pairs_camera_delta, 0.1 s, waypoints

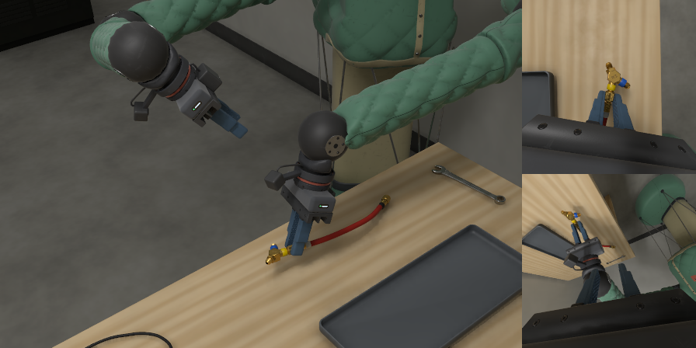R -44 -85 1057, 66 46 59, -31 -56 77, 34. L 60 127 1131, -22 91 35, -37 -41 84, 15. Camera 1663, -5 -80 -60

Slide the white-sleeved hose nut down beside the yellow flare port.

R: position x=+0 y=+0 z=+0 rotation rx=-0.6 ry=-0.6 rz=+0.1 | L: position x=+0 y=+34 z=+2 rotation rx=+5.7 ry=-1.8 rz=+1.8 grip=-15
